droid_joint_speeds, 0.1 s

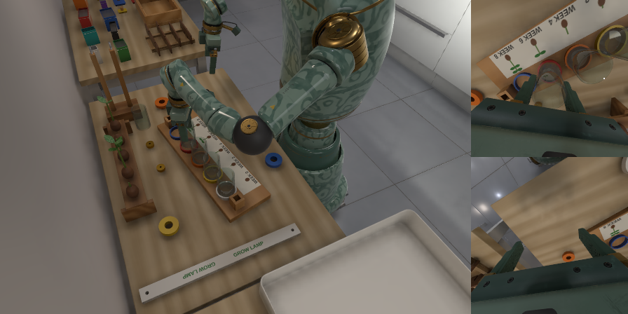R joints 104 42 -105 129 104 -92 112, 402 -143 141, 14 2 -99, -8 100 1, 110. L joints 74 36 -72 99 109 -117 85, 501 172 96, 0 0 -100, 21 98 0, 51. Torso joints 279. Base. Camera 422 918 821, -7 -65 -76, -99 12 -1

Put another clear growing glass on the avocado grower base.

[0.00, 0.00, 0.00, 0.00, 0.00, 0.00, 0.00, 0.00, -0.06, 0.00, 0.00, -0.01, -0.08, 0.05, -0.04, 0.62, 0.000, 0.000, 0.000, 0.00]
